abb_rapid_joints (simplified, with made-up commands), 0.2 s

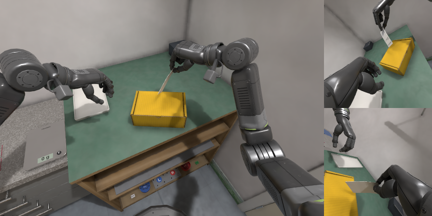R joints 46 17 -13 107 54 -77 -18, 551 -92 1062, 40 33 -86, 51 69 51, 0, tips 16 41 124, 17 52 125, 6 45 63, -10 43 57, -22 42 52. L joints 56 51 -39 117 71 -72 9, 473 153 1012, 12 -11 -99, -72 68 -16, 21, tips 15 -29 125, 21 -65 125, 4 -64 125, -12 -65 122, -27 -67 109. Torso joints 284. Base. Head -4 46. Camera 95 -19 1373, 66 -4 -75, -7 -100 -1
T_ROB_R: MoveAbsJ [46.1,16.5,-13.3,107.0,53.8,-77.2,-18.1], v10, fine, tool0;
T_ROB_R: g_MoveTo 0.0;
T_ROB_R: Set_thumb [15.9,40.9,123.9];
T_ROB_R: Set_index [16.6,52.1,125.4];
T_ROB_R: Set_middle [6.5,45.3,62.7];
T_ROB_R: Set_ring [-9.8,43.2,56.6];
T_ROB_R: Set_little [-21.8,41.6,51.7];
T_ROB_L: MoveAbsJ [55.8,51.0,-38.5,117.0,71.0,-71.7,8.7], v10, fine, tool0;
T_ROB_L: g_MoveTo 20.8;
T_ROB_L: Set_thumb [15.0,-28.9,124.6];
T_ROB_L: Set_index [20.7,-64.9,125.5];
T_ROB_L: Set_middle [3.8,-64.5,125.0];
T_ROB_L: Set_ring [-12.3,-64.9,121.9];
T_ROB_L: Set_little [-27.4,-67.5,109.5];
Set_torso [284.5];
Set_base [0.0,0.0,0.0];
Set_head [-4.0,46.1];

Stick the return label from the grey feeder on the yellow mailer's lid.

T_ROB_R: MoveAbsJ [34.7,14.6,-13.4,115.8,51.4,-64.2,-30.5], v300, fine, tool0;
T_ROB_R: Set_thumb [17.6,47.1,121.9];
T_ROB_R: Set_index [17.6,46.0,123.2];
T_ROB_R: Set_middle [6.5,45.2,62.6];
T_ROB_R: Set_ring [-9.9,43.1,56.8];
T_ROB_R: Set_little [-21.5,41.6,51.6];
T_ROB_L: MoveAbsJ [55.9,51.0,-38.5,117.0,71.1,-71.8,8.7], v10, fine, tool0;
T_ROB_L: g_MoveTo 20.4;
T_ROB_L: Set_thumb [14.9,-29.2,123.9];
T_ROB_L: Set_index [20.6,-65.1,125.5];
T_ROB_L: Set_middle [3.8,-64.6,125.1];
T_ROB_L: Set_little [-27.4,-67.3,109.4];
Set_base [0.1,-0.1,0.0];
